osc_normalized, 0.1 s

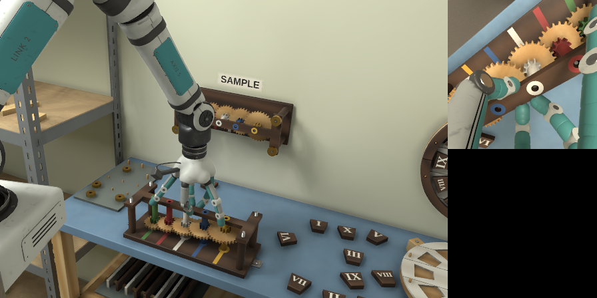R 424 -300 114, -1 -1 -100, 97 -25 0, 20, tips 0 -18 146, 100 -32 140, 10 14 146, -10 14 146, -89 -29 145. Base. Camera -422 -462 688, 90 10 -43, 14 -99 6

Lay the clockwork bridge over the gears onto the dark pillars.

[0.000, 0.000, 0.000, 0.000, 0.000, 0.000, 0.94, 0.000, 0.000, 0.000, 0.000, 0.000, 0.000, 0.000, 0.000, 0.000, 0.000, 0.000, 0.000, 0.000, 0.000, 0.000, 0.000, 0.000, 0.000]
